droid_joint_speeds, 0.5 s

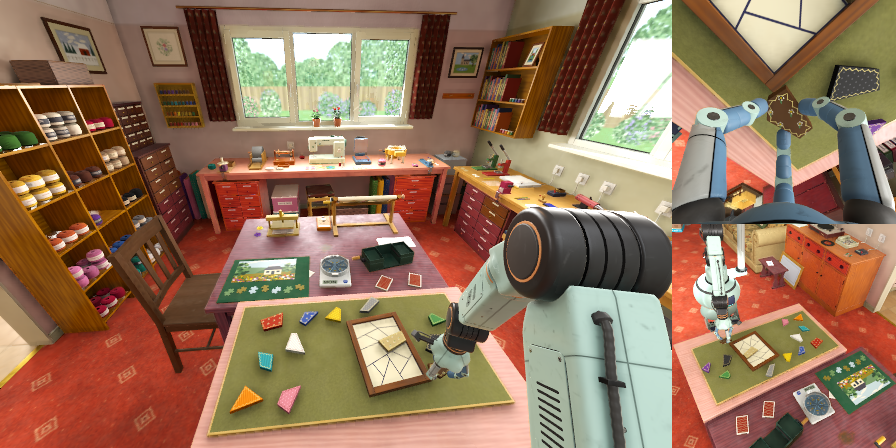R joints 18 35 119 6 13 40, 436 -142 78, 14 -4 -99, 45 -89 10, 39, tips 0 -29 147, 24 13 147, -23 13 147. Torso joints 317. Base. Head -6 30. Camera 59 201 794, 86 -9 -50, -10 -99 0

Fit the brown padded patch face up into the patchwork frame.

[-0.16, -0.04, 0.04, -0.06, -0.02, -0.48, 0.83, 0.000, 0.000, 0.000, 0.000, 0.000, 0.000, 0.000, 0.000, 0.000, 0.000, 0.000, 0.000, 0.000, 0.00, 0.00]
